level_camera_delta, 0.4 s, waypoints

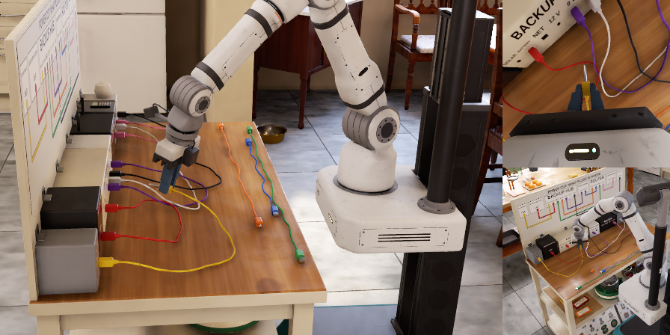R -166 634 1455, -25 96 12, 44 0 90, 14. Base. Camera 1471, 1 37 93, 100 -3 0

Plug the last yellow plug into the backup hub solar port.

R451504428500443502486 B500500500
